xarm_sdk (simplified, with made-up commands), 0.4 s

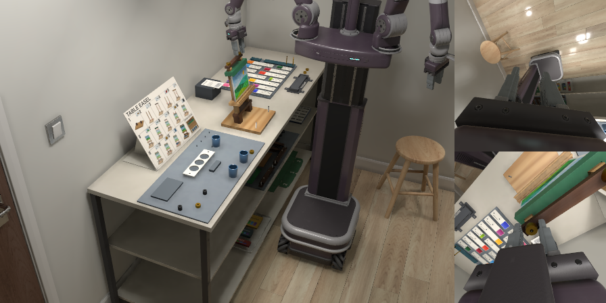R 23 -526 1146, 1 17 -99, 88 -47 -8, 31. L 191 410 1224, -25 9 -96, 84 -47 -27, 40. Base. Camera 2212 347 2112, -76 -33 -56, -40 92 0
right.set_servo_cartesian([23.1, -526.5, 1145.5, -175.6, -8.8, 61.5])
right.set_gripper_position(285)
left.set_servo_cartesian([190.8, 409.7, 1224.2, -164.6, 2.4, 61.2])
left.set_gripper_position(362)
base.move(0.0, 0.0, 0.0)

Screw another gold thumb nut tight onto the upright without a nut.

right.set_servo_cartesian([23.3, -526.1, 1145.2, -175.5, -9.1, 61.4])
right.set_gripper_position(146)
left.set_servo_cartesian([190.9, 409.5, 1224.3, -164.5, 2.5, 61.2])
